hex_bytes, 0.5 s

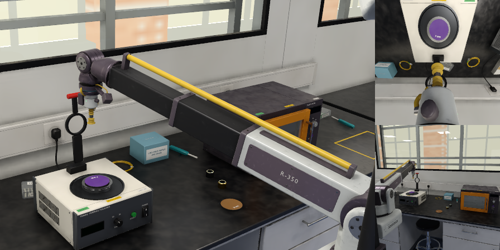R -258 624 1540, 0 100 0, -59 0 -81, 40. Camera 954, 2 37 93, 100 -6 0

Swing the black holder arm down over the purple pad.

4436F84AF800800800000
